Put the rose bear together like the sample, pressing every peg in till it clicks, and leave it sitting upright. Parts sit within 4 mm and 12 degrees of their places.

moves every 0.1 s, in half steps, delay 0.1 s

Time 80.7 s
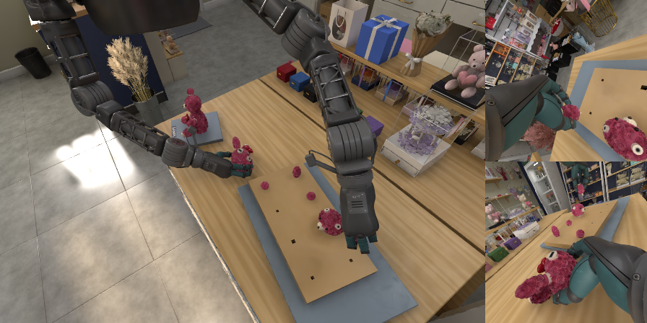C551 R482670386561558554565501424075t514505624i526594625m507597625r490543555e362622426 L549640308528596504516492598026t516473627i524430625m503434623r490460566e536581419

L486472551516492538500
L487480558514492537500
L483488561514490537500
L483492565512490536500
L480498568509488537500
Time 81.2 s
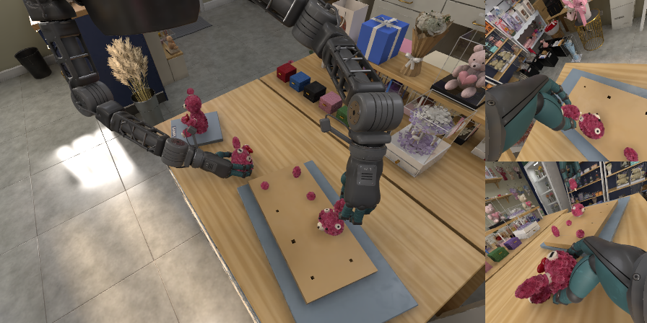C551 R482670386561558554565501424075t514505624i526594625m507597625r490543555e362622426 L544633322496598517513484598026t516473627i524430625m503434623r490460566e544580428

L479506574507486538500
L477512578507486538500
L475516583505486537500
L471522586501484536500
L469530591497482536500
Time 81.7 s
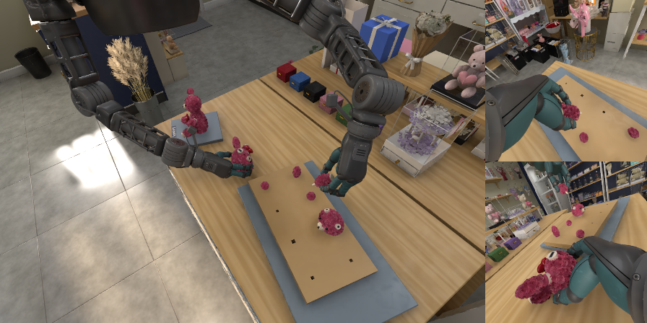C551 R482670386561558554565501424075t514505624i526594625m507597625r490543555e362622426 L538635340465592519507482598026t516473627i524430625m503434623r490460566e550582444

L466536592495482535500e529476604
L465538590491484533500e526462596
Rt500554485 L466542583488486530500e519462584
L465546581486488526500e507480576
L462550577485488524500e492508575
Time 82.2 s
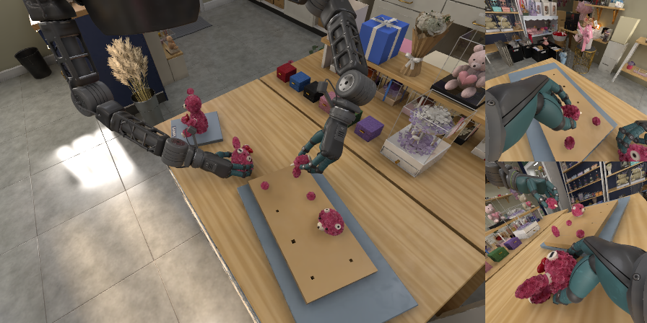C551 R482670386561558554565501424075t514505624i526594625m507597625r490543555e362622426 L528644364437577505496491599026t516473627i524430625m503434623r490460566e557575472

L460554576483488523500e474536580
L458562577478490523500
L455572578475490521500
L451578572471492520500
R495508502498500499500 L452578562473494516500
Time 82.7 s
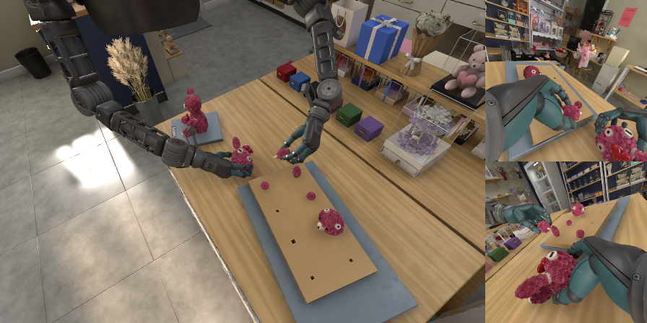C551 R482670386561558554565501424075t514505624i526594625m507597625r490543555e362622426 L517658383424563484486508599026t516473627i524430625m503434623r490460566e542593495

L456574544474496512500
R497510501 L459566527480498511500e419566509
L466552511486500507500e445546495
L479536503492500503500e467530489
L489518499496500500500e483514494
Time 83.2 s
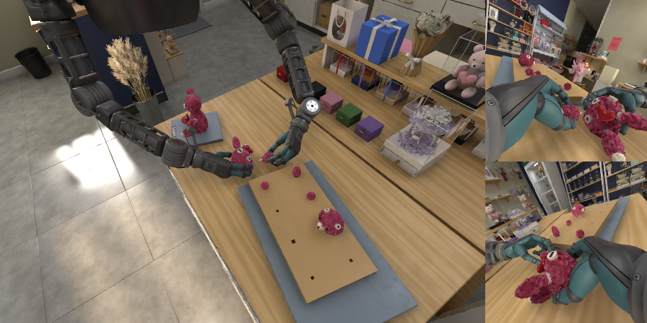C551 R482670386561558554565501424075t514505624i526594625m507597625r490543555e362622426 L507674390419551472482524595026t516473627i524430625m503434623r490460566e523609498

Le496504498
hold
hold
L497500501502504496500
L495502502501508494500
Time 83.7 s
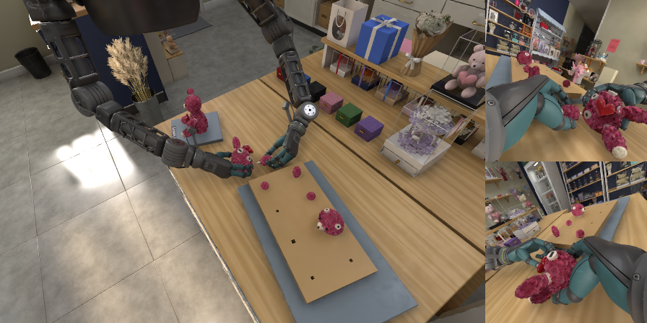C551 R482670386561558554565501424075t514505624i526594625m507597625r490543555e362622426 L506675390419551471482525595026t516473627i524430625m503434623r490460566e523610498

L491500500501508494500
L487500499
L484500497
L484502497
L484500497
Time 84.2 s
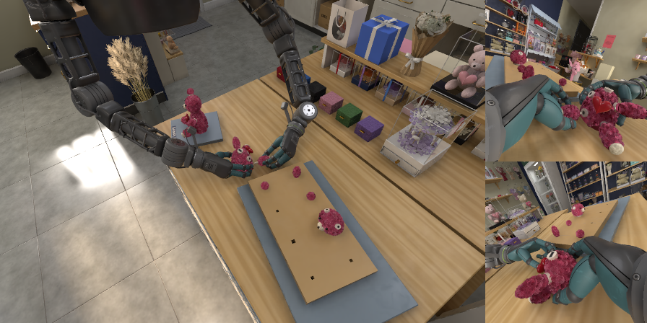C551 R482670386561558554565501424075t514505624i526594625m507597625r490543555e362622426 L503675390420554475487525596026t516473627i524430625m503434623r490460566e523609497

L486500498
L489500499
hold
hold
hold
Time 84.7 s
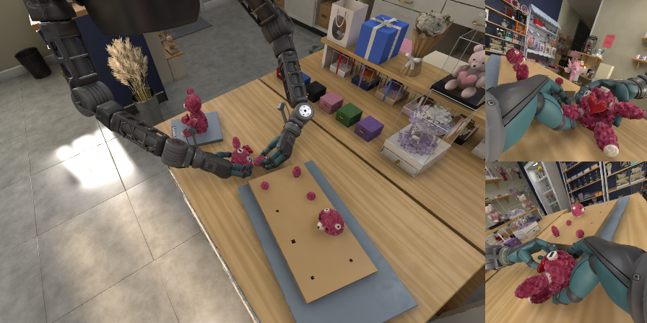C551 R482670386561558554565501424075t514505624i526594625m507597625r490543555e362622426 L501675390420554475487525596026t516473627i524430625m503434623r490460566e523610498

hold
R501508503 L494500499
R506508505 L488500497
R511508505 L486502498
R515508507 L484500497
R518508508t505556485i496470498m499471496 L479502497
R522508510 L475502497
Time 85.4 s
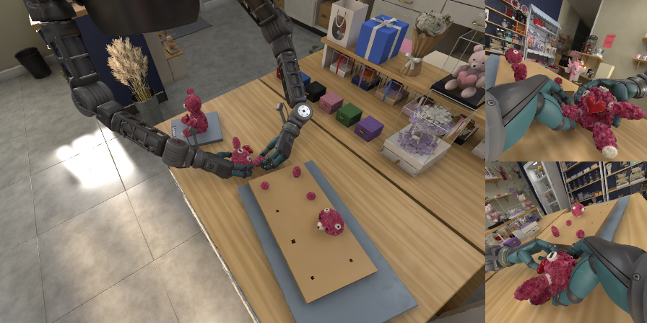C551 R483670386561558554565501424075t514503624i526592625m507594625r490543555e363622425 L500675389420554475487525596026t515473627i524431625m503434623r490460566e522610498

R525508514 L470502497
R526508514 L466502498
R526508516
R526510516 L468502498
hold
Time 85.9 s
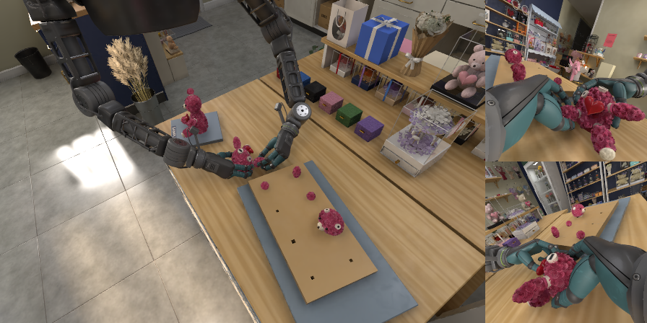C551 R484670385561559553565501424075t514499624i524588625m506590624r490543555e364622425 L499675389421555474486525596026t513473626i523432624m502434623r490460566e522610498

hold
R507508514 L481502498t505469491i499513497m502513495
R492508512 L492502498t502489498i500504499m501505499e501502494
R489510510 L496502500t500501500i500499500m500499500
R490510508 L496500500t499503500i499497500m499497500
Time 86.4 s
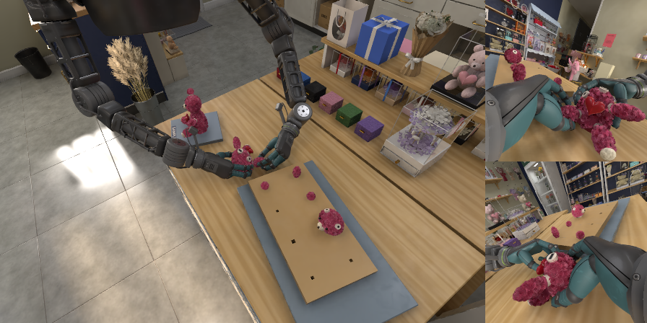C551 R483670385562558553565500424075t515501624i524590625m506593625r490543555e362623426 L499675389420554475487525596028t513475627i524431625m503433624r490460566e523609498

Rt504557486i497471497m499472495 L498500499t499504499i499495500m499495500
R496508505 L503500499t501513498i500487501m501487501
L513500501t502510497i500491501m503491502
L523502506t502505498i500497500m504497501
L538502509t501498499i500505500
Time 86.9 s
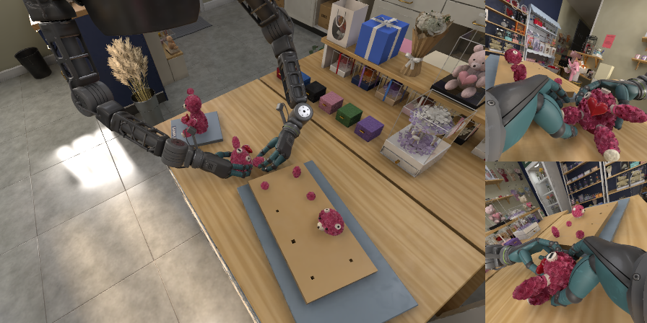C551 R482670386562558553565499424075t516501624i524590626m506593625r490543555e362623426 L501675389420554475487525596051t515487624i523420625m504422625r490460566e523609497

L546498510t500496500
L549486507498504490500t500496500
Rt502557486 L549474503495510478500
L544462496492514470500e546464501
L535456490491516467500e548460500
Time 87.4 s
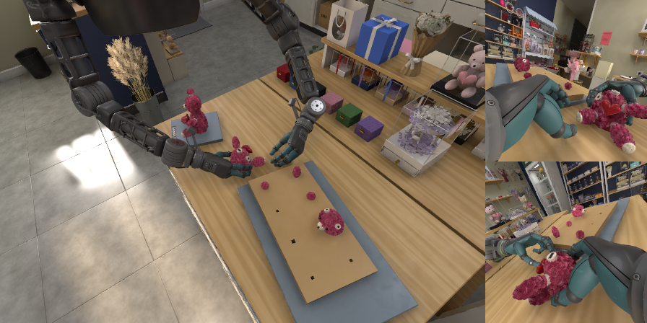C551 R482670386562558553565499424075t516501624i524590626m506593625r490543555e362623426 L514671390426563477496529595043t515482624i524425625m506424625r490460566e530605497

L526454488490516465500e544460500
L520454485490516465500
L518456484490516465500
L515460483492516465500
L513460482490516465500
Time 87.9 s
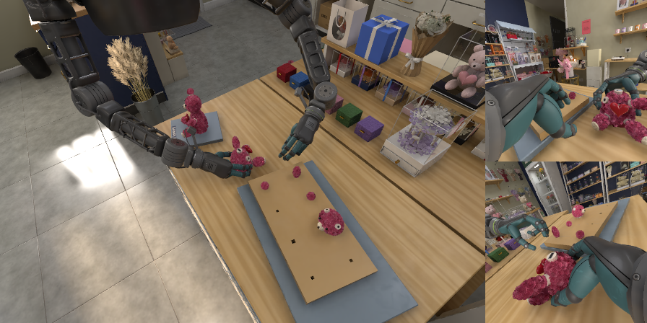C551 R482670386562558553565499424075t516501624i524590626m506593625r490543555e362623426 L520661387443580480517535592043t515482624i524425625m506424625r490460566e538597497

L511462481490516465500
L508464482490516465500e536456488
Rt501557486m500472495 L507464479491514467500
L507466481491516467500
L505468480490516465500
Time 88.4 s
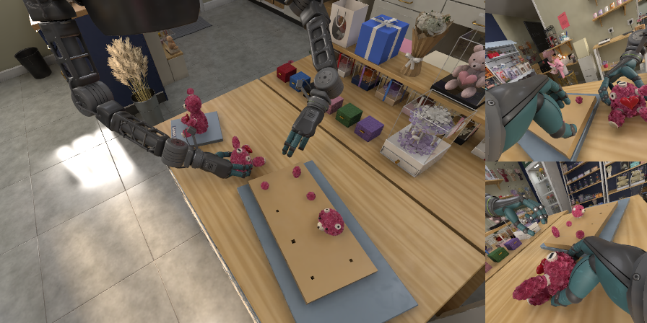C551 R482670386562558553565499424075t516501624i524590626m506593625r490543555e362623426 L524651381470593479543533584043t515482624i524425625m506424625r490460566e549584493

L505470480490516465500
L503474479490516465500
L502478481490516465500e530450474
L501480483492516465500
L501484483492516465500
